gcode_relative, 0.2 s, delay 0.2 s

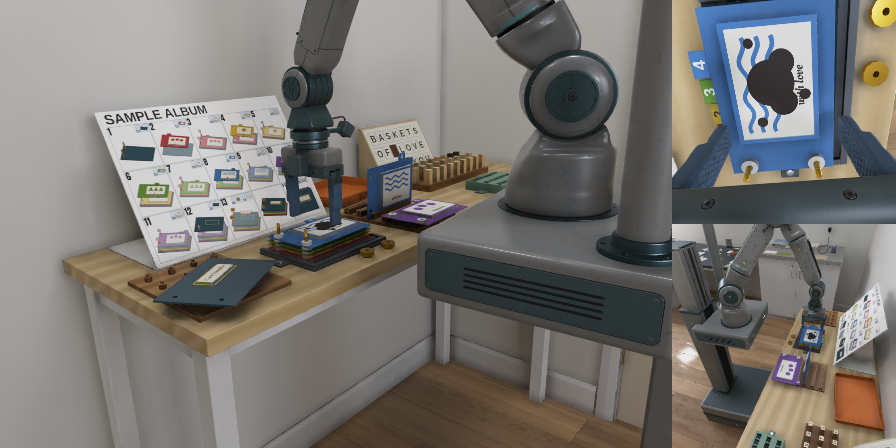R 459 84 72, -1 0 -100, -100 6 1, 92. Base. Camera -169 797 338, 60 -74 -29, -78 -62 -4

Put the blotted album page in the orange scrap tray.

G91 G1 X0.0 Y-0.7 Z-3.4
